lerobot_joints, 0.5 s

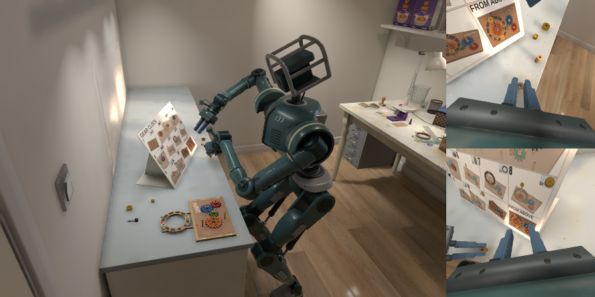R joints 43 106 -56 132 -103 29 19, 409 -358 118, 66 24 -71, 34 -94 0, 32. L joints 48 -5 -69 96 -139 72 8, 360 -230 39, 16 -64 -75, -97 -25 0, 14. Torso joints 318. Base. Camera 619 1128 836, -20 -85 -49, -97 22 2
{"right_j1.pos": 42.9, "right_j2.pos": 105.9, "right_j3.pos": -56.2, "right_j4.pos": 131.8, "right_j5.pos": -102.9, "right_j6.pos": 29.4, "right_j7.pos": 18.9, "right_grip.pos": 29, "left_j1.pos": 47.5, "left_j2.pos": -5.3, "left_j3.pos": -69.1, "left_j4.pos": 95.9, "left_j5.pos": -139.3, "left_j6.pos": 71.8, "left_j7.pos": 8.1, "left_grip.pos": 12, "t1.pos": 318.3, "forward.pos": 0.0, "left.pos": 0.0, "turn_left.pos": 0.0}

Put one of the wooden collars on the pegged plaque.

{"right_j1.pos": 42.9, "right_j2.pos": 106.0, "right_j3.pos": -56.2, "right_j4.pos": 131.8, "right_j5.pos": -102.8, "right_j6.pos": 29.4, "right_j7.pos": 18.8, "right_grip.pos": 29, "left_j1.pos": 51.1, "left_j2.pos": 2.1, "left_j3.pos": -61.9, "left_j4.pos": 107.7, "left_j5.pos": -137.7, "left_j6.pos": 81.6, "left_j7.pos": 16.4, "left_grip.pos": 0, "t1.pos": 318.3, "forward.pos": 0.0, "left.pos": 0.0, "turn_left.pos": 0.0}
